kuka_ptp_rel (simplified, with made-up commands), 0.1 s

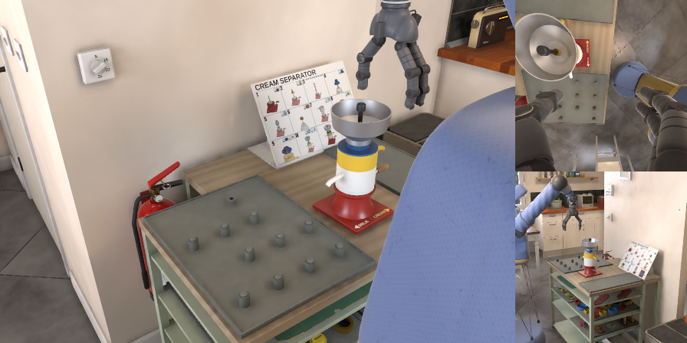R joints 144 36 -116 126 -71 42 -15, 552 -144 445, -5 1 -100, -98 -20 5, 129, tips 0 -76 176, 15 75 178, -15 75 178. Torso joints 664. Base. Camera -289 521 849, 80 -33 -51, -39 -92 -3

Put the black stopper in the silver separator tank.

END
